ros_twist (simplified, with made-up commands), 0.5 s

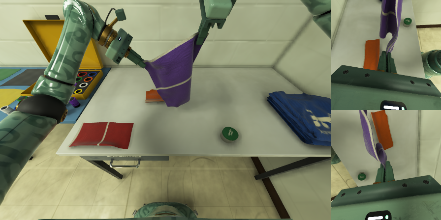R 580 -112 1184, 39 4 -92, 92 -1 39, 2. L 603 90 1092, 6 -73 -68, -96 14 -24, 2. Base. Head 0 49. Camera 174 0 1300, 66 0 -75, 0 -100 0

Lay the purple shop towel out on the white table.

right_twist: {linear: {x: 0.015, y: -0.011, z: -0.047}, angular: {x: 0.12, y: -0.07, z: 0.07}}
right_gripper: {position: 0.000}
left_twist: {linear: {x: 0.005, y: 0.014, z: 0.019}, angular: {x: 0.33, y: -0.19, z: 0.22}}
left_gripper: {position: 0.001}
cmd_vel: {linear: {x: 0.000, y: 0.000}, angular: {z: 0.000}}
head: {pan: 0.00, tilt: 0.00}
